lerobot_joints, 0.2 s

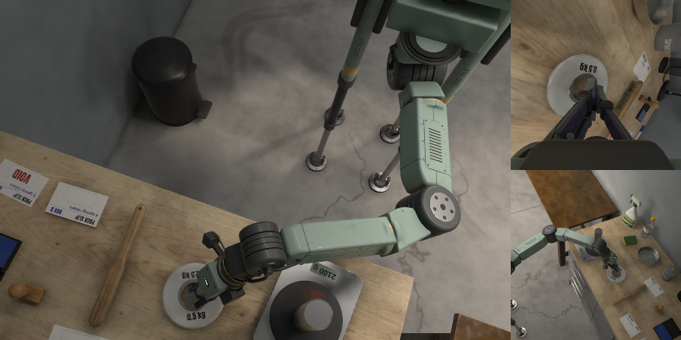R joints -20 92 69 80 101 75 75, 877 -287 967, 43 -42 -80, 57 -56 60, 0. Torso joints 592. Camera 898 -144 1883, -33 -13 -94, -34 94 -1
{"j1.pos": -20.1, "j2.pos": 92.4, "j3.pos": 69.5, "j4.pos": 80.1, "j5.pos": 100.9, "j6.pos": 74.9, "j7.pos": 74.9, "grip.pos": 0, "t1.pos": 592.0}

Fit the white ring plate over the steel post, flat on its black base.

{"j1.pos": -19.7, "j2.pos": 91.0, "j3.pos": 71.0, "j4.pos": 81.7, "j5.pos": 102.5, "j6.pos": 73.5, "j7.pos": 73.1, "grip.pos": 0, "t1.pos": 591.9}
